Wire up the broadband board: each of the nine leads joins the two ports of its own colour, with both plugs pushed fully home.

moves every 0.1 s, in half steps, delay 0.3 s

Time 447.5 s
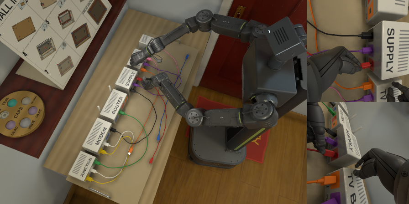C565 R477821462464593511417474450000t509532603i513551605m506537562r492534555l482533550e575763496 L489831441456543579511416553000t509463604i513450606m505463556r492466551l482467546e557785363

Rt516471504 Lt505491497i503514496r500499499
Lt505490497i503515495r500499500
R500536504 L488504507t505489496i503517494r500499500
R500534504t517472504 L496504504t505488495
Rt518472504 L498504502t504486494i503519493r500499499l500500499
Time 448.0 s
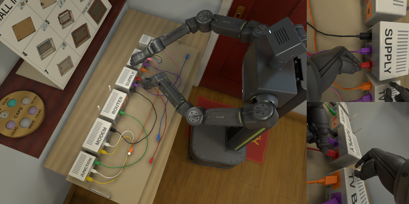C565 R477822461464593511417474450000t508532602i513551605m506537562r492534555l482533550e575764496 L488831441456544579511416553000t509462604i513448606m505463554r492465549l482466544e556784364

hold
R500534504t518473504 L496504504t504485494m500499499l500499499
hold
Rt517474503
Rt517474503
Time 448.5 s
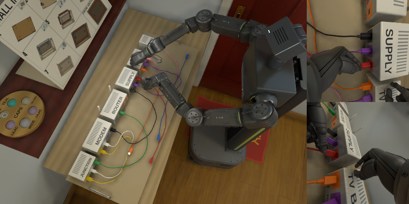C565 R477821462465593511417474450000t510531603i513551605m506537562r492534555l482533550e575764497 L489831441456543579511416552000t510463604i513450606m505462554r492464548l482465543e557785363

R502532504 L496502504t504486495i503517494r500500499
R502520502 L498502502t503496498i502509497m500501502r500500501l500500501
R502506502 L498502500t502508500i500498499m500500504r500502505l501502504
R506488500 L500502500t502514500i499493499m500501504r500502507
R510470497 L502494492t502515500i499492500m500501506l500501503
R518454493498500498500 L507478478t503513500i500492500m500501505r500500504
R522444493496500496500t508485500 L512466465500502502500t501505500i500494500m500501503r500500502l500500501
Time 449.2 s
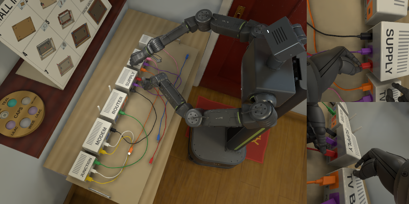C565 R476821462465593511417475450003t513528604i513551605m506537562r492534555l482533550e576763497 L488832441456543579511416552001t511470604i513449605m505463557r492466552l482466546e557785362

R527440488492498492500t496507500e505460522 L512462465498510508500t501500500m500500502l500500501e491494450
R533444486487496487500t490518499 L508468471497520514500t500498500l500500501
R541448490485494483500t490518499 L505474480493530520500i500501500l501501502
R548454495483494481500t491512498 L503478488491536523500t499499500i500503500
R556460501483494481500t495506499 L503476490491538525500l500500501
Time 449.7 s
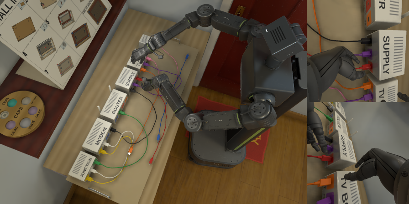C565 R480811460469595507416476450015t521516606i513551605m506537562r492534555l482533550e578757502 L490826436458542580517417553015t513480604i513440605m505464562r492466556l482466548e556785353

R558466503483494483500 L506476494492538527500l500500501
R556476505485494485500 L508476496492538527500
R550484503489496487500 L510478497492538527500
R542492504 L514480503492540527500
R534496502496498494500 L518482507492540527500e493486476
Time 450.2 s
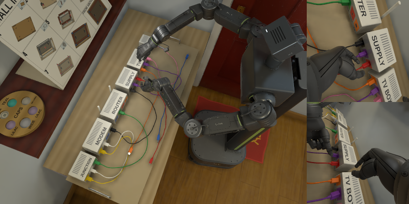C565 R491803460481598495416481450003t513528605i513551605m506537562r492534555l482533550e584751510 L491822435473542587544425550013t512479604i513442605m505464562r492466556l482467550e555784346

R522498501 L525480511494540526500e493484478
L529480514494538526500e493486482
L535480518494538526500e495488486
L539484524492538527500e496490492
L544484527492540527500e494490496
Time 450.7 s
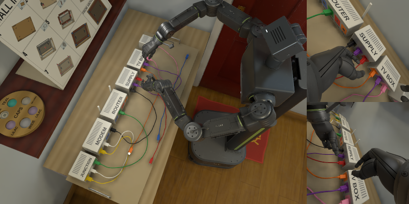C565 R497802461485598491416483449003t513528605i513551605m506537562r492534555l482533550e588751513 L495818437490543590570439537013t512479604i513442605m505464562r492466556l482467550e553781341

L550484533492540527500e494490500
L556486537492540527500e494490504
L560486541492540527500e494490508
L567490544492538527500e493492514
L571492548492538527500
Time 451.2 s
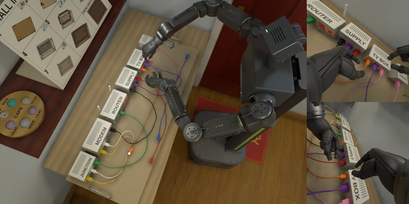C565 R497802461485599491416483449003t513528605i513551605m506537562r492534555l482533550e588751513 L504815443506549587588456518013t512479604i513442605m505464562r492466556l482467550e552779340

L575496554492538527500
L582502557492540527500
L588506561492540527500
L594510565492540527500
L600516568492540527500e503504552
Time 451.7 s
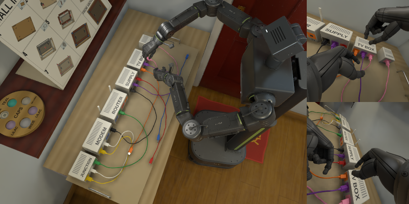C565 R497802461485599491416483449003t513528605i513551605m506537562r492534555l482533550e588751513 L519814453519557580597475495013t512479604i513442605m505464562r492466556l482467550e551778344

L602520570494538526500e504504560
L604524572494538526500
L602524570493534522500
L594524563495526518500
L579522551497518512500
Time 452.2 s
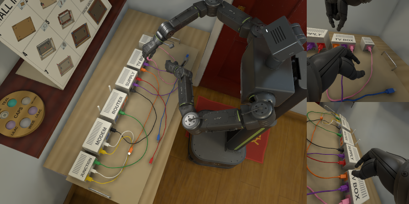C565 R497802461485599491416483449003t513528605i513551605m506537562r492534555l482533550e588751513 L539818468529566570595492469013t512479604i513442605m505464562r492466556l482467550e552780354

L564518540
L548512529
hold
L512502505
L506500500
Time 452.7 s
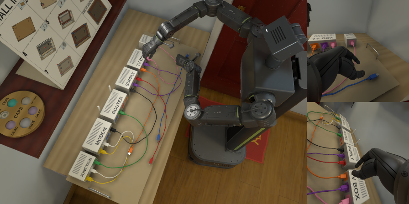C565 R497802461485599491416483449003t513528605i513551605m506537562r492534555l482533550e588751513 L555822479531570564590499457013t512479604i513442605m505464562r492466556l482467550e557784365

hold
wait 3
L504498496
L506496496
hold
hold
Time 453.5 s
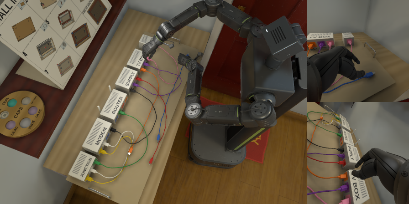C565 R497802461485599491416483449003t513528605i513551605m506537562r492534555l482533550e588751513 L557823480531570564590499457013t512479604i513442605m505464562r492466556l482467550e558785366

hold
L508516508498498502500
L515532517498496502500
L520552529498494502500e546544535
L524562533500492502500e556548541
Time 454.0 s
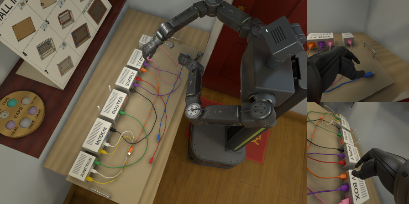C565 R497802461485599491416483449003t513528605i513551605m506537562r492534555l482533550e588751513 L557823480531570564590499457013t512479604i513442605m505464562r492466556l482467550e558785366

L522562533500492502500
L520556529
L515546523
L511534515500498500500
L506520508
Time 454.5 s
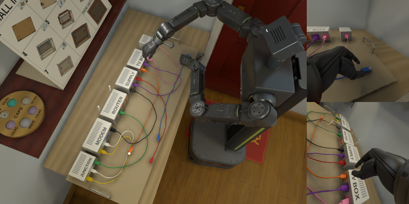C565 R498802461485599491416483449003t513528605i513551605m506537562r492534555l482533550e587751513 L561835486528571565592500461013t512479604i513442605m505464562r492466556l482467550e568793374

L504508504
hold
Lt500498500i500502500
Lt500496500i500504500
Lt500496500i500504500
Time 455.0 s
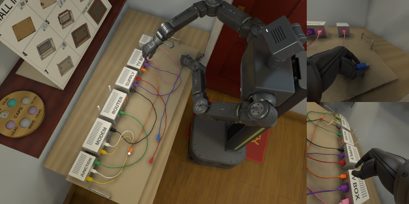C565 R497802461485599491416483449003t513528605i513551605m506537562r492534555l482533550e587751513 L562840489527571565592500462013t512479604i513442605m505464562r492466556l482467550e571795377

Lt500496500i500504500
Lt500496500i500505500
Lt500496500i500505500
Lt500496500i500505500
Lt500498499i500503499
Lt500493497i501507497m500500498r500500498l500500498
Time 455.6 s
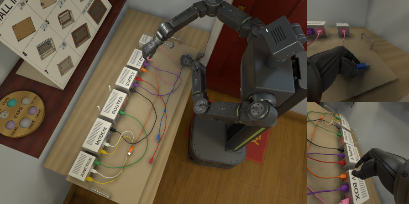C565 R497802461485599491416483449003t513528605i513551605m506537562r492534555l482533550e587751513 L562840489527571565592500462005t513473604i513448605m505464562r492466556l482467550e571795377

Lt501489496i502511495m500500497
Lt501488496r500500497l501500498
Lm500500497l501500498
L502496496i502510497m500500497r500500498
L507482488r500500498l500500498
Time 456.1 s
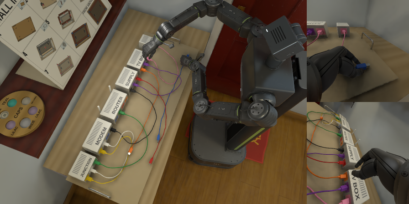C565 R497802461485599491416483449003t513528605i513551605m506537562r492534555l482533550e587751513 L562840489527571565592500462003t512472604i513450605m505463560r492466554l482467549e571795377

L515468477m500500497r500500498l500500498
L536464458
L555468445t502489497m500500497r500500498l500500498e491514446
L557474441504494492500
L549478443507488484500
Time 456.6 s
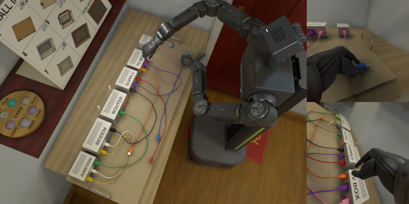C565 R497802461485599491416483449003t513528605i513551605m506537562r492534555l482533550e587751513 L564837487527571565592500462003t512472604i514450605m506463556r492466551l482467546e570796373

L537480448511482475500m500499498r500499498l500499499
L529480448512476469500
L521476447514474467500
L517470443514472465500e527526444
L509462441516472463500r499499499l500499499e521520445
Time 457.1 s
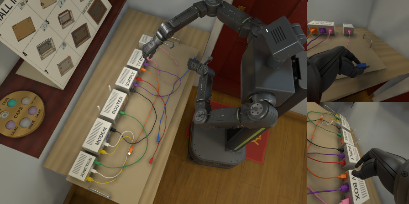C565 R497802461485599491416483449003t513528605i513551605m506537562r492534555l482533550e587751513 L573832476529566570595493468003t513472604i514450605m506463553r492466549l482467544e573802362

L500454440516472463500
L488444441516472463500
L478434439514472465500
L468422440514472465500e499498456
L458414438514472465500e492492458
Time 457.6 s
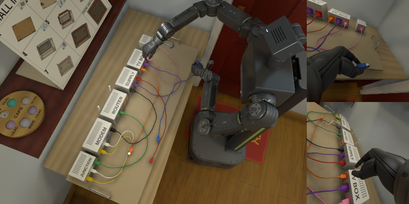C565 R497802461485599491416483449003t513528605i513551605m506537562r492534555l482533550e587751513 L575824464528550582594470486003t513471604i514450605m506462552r491465547l482465543e578807350

L446412439516472467500e484486461
L434416440514472467500
L420426443514474469500
L413438443512476471500
L405450444512478473500e472472460
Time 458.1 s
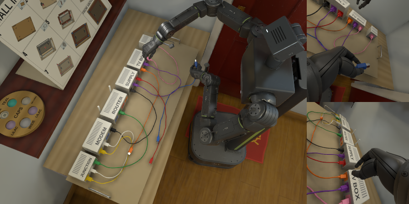C565 R497802461485599491416483449003t513528605i513551605m506537562r492534555l482533550e587751513 L567807452521535591585448500003t513471604i514450605m506462552r491465547l482465543e576805341

L399458446513480475500e472468460
L395468448511482475500
L397474452509482479500t503490496r500499500
L411482459507484484500
L428488468507488488500
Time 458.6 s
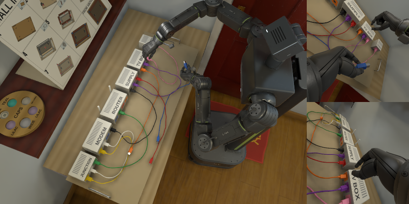C565 R497802461485599491416483449003t513528605i513551605m506537562r492534555l482533550e588751513 L547795441512524596572431508003t513471604i514450605m506462552r491465547l482465543e571800333

L455492481
L477496489502496496500
hold
hold
Lt500490497
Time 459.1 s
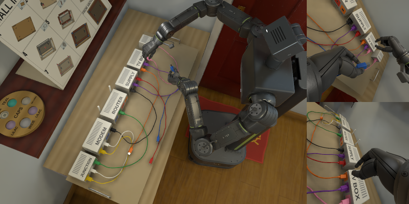C565 R497802461485599491416483449003t513528605i513551605m506537562r492534555l482533550e588751513 L531792435506518598564423510003t515471604i514450605m506462552r491464547l482465543e569796330

hold
hold
hold
B502506499
L504498498 B504516498
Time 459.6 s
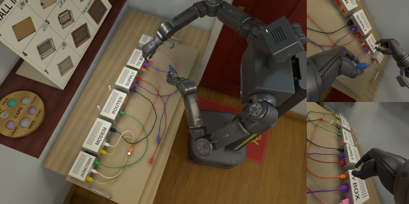C565 R497802461485599491416483449003t513528605i513551605m506537562r492534555l482533550e588751513 L530792434505518598563423511003t514472604i514450605m506462552r491464547l482465543e568796330

B507527496
B510536495
B513545493
B515553492
B517558491
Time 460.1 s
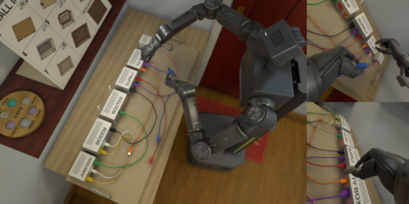C565 R494802453485598491415483450003t513528605i513551605m506537562r492534555l482533550e584751503 L526792426506518598563423510003t514472604i514450605m506462552r491464547l482465543e563796320

B518561491
B518562491
B517561491
B516559491
B515554492
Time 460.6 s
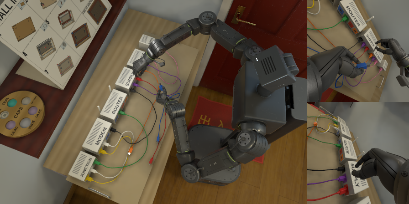C565 R481802427485599492414483453003t513528605i513551605m506537562r492534555l482533550e573751475 L513792399510518598564423508003t514472604i514450605m506462552r491464547l482465543e546796293

B514548493
B511540494
B509530496
B506519497
B502509499
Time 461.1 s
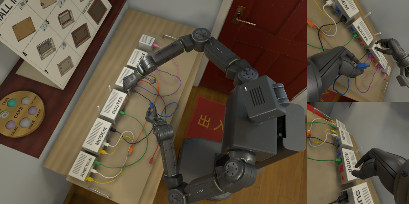C565 R469802405485599492412483455003t513528605i513551605m506537562r492534555l482533550e564751451 L500792376513518598564423506003t514472604i514450605m506462552r491464547l482465543e531796270

hold
hold
hold
hold
hold
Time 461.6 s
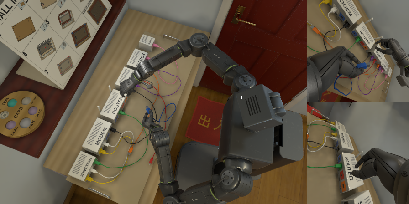C565 R468802402485598492412483456003t513528605i513551605m506537562r492534555l482533550e562751446 L499792373513518597564423506003t514472604i514450605m506462552r491464547l482465543e528796265

hold
hold
hold
R493498488 L489508483502498498500t501488496i502514494
R483500475502500502500 L472518464502494494500t501480492i503522490m500500501l500500501
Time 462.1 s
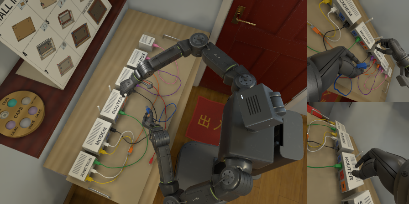C565 R468802401485599492412483456003t513528605i513551605m506537562r492534555l482533550e562751446 L498792372513518597564423506003t514472604i514450605m506462552r491464547l482465543e528796265

R472500462504500504500 L452530441503490488500t502477490i504524488
R463500452506500506500 L440538425505486486500t502476490
R457500446506500506500 L431546418507484482500
R452502441506500508500 L427550414507482480500m500500499l500500499
R448506437507500510500 L421554414509478475500e515490453
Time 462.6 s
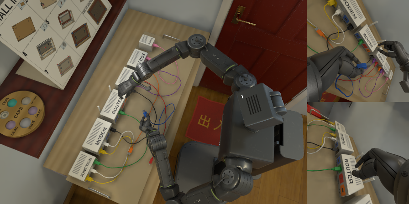C565 R463802397483598494412482455003t513528605i513551605m506537562r492534555l482533550e557752443 L492796365509516598559420507002t513471604i514451605m506462553r491464547l481465543e530796259

R446510433509500510500 L419556417508474473500e512490463
R444512431509498510500 L422556428510472469500
R444516431511498511500 L431552444510470467500
R446522433511500511500 L440546465510470467500
R450528437511500513500 L449542485510470467500
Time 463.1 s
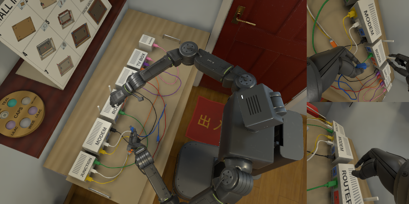C565 R452804384478598499413480454003t513528605i513551605m506537562r492534555l482533550e546754432 L475808348496509599542410510002t513471604i513451605m506462552r491464547l481465542e534795249

R454534441513500513500 L456544499510470465500
R459540446513498515500e465524424 L458546504510470465500
R465546456511500513500 L462550508510470467500
R474548465509500512500 L463552510508472471500
R485546477 L465554514507480480500
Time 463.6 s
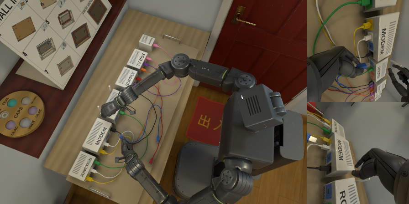C565 R440810371470595507416477452003t513528605i513551605m506537562r492534555l482533550e537758416 L462817344477505597517402509002t513471604i513451605m506462552r491464547l481465542e534797254

R493542486 L465556514503488486500
R498532494502500502500 L469552514
R500528498 L475544512t503475489i505524488
R500526500 L482530507500498500500
Rt504496501
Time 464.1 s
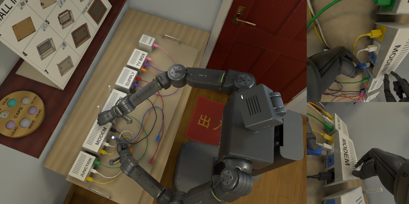C565 R436818366465593510417474450001t511530604i513551605m506537562r492534555l482533550e534763407 L454829346466505594501400505002t513471604i513451605m506462552r491464547l481465542e532799264

Rt505495502
Rt506494502
Rt507494503 L496502502
Rt508493503
Rt509493503
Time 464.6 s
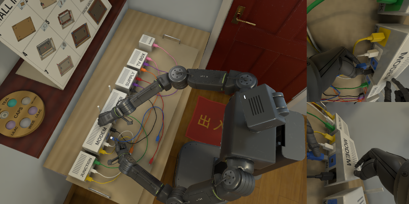C565 R437818366465593511417475450000t509531603i513551605m506537562r492534555l482533550e534763406 L452832347465505593501400505002t513471604i513451605m506462552r491464547l481465542e531799267

Rt510492503 L494502502502500498500
Rt511492503 L488504505504502496500
Rt511491503 L482506507508502494500
Rt512491502 L479508509508502494500
R498526502t512490502 L481508509508502496500
Rt513490502 L484506509
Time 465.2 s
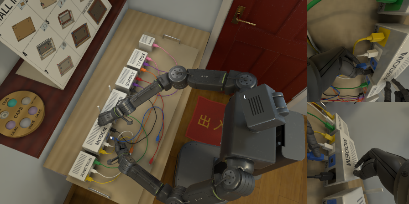C565 R437818366465593511417475450000t510531604i513551605m506537562r492534555l482533550e534763406 L452832348465504594500400504002t513471604i513451605m506462552r491464547l481465542e530799269

Rt513490503 L488504505
Rt513489503 L488502505
Rt514489503 L490502505
Rt514488503 L490502505
Rt515488503 L490502503
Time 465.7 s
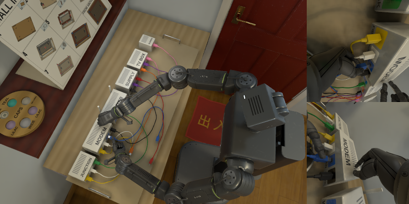C565 R436818366465593511417475450001t510531603i513551605m506537562r492534555l482533550e534763406 L449833349466501594498400500002t513471604i513451605m506462552r491464547l481465542e528798273

Rt515487503
hold
Rt516486502 L494502502
hold
Rt517485502
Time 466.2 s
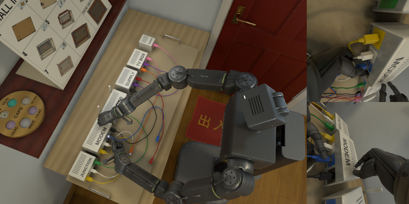C565 R436818366465593511417475450001t511531604i513551605m506537562r492534555l482533550e534763406 L448833349466501594498400500002t513471604i513451605m506462552r491464547l481465542e527797273

Rt517485502 L494502502500500498500
Rt517484502 L494502502502500494500
Rt517484502 L492500502503502488500
Rt518484502 L490500503501502488500
L488500505499500490500
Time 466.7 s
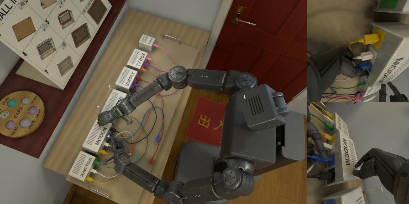C565 R436818366465593511417475450001t511530604i513551605m506537562r492534555l482533550e534763406 L448833349466502594497400501002t512471604i513451605m506462552r491464547l481465542e527797274

Rt517483502 L486498507500500492500
L486496509498500494500
L484494509498500494500
Rt517483502 L487496511
Rt516482502 L484496509500500496500
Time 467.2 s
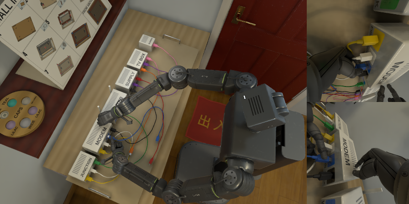C565 R436818366465593511417475450001t511530603i513551605m506537562r492534555l482533550e534763406 L447833350467504594490401500002t510471604i513451605m506462552r491464547l481465542e525795276

Rt516482503 L483494511
hold
hold
hold
Rt516482502
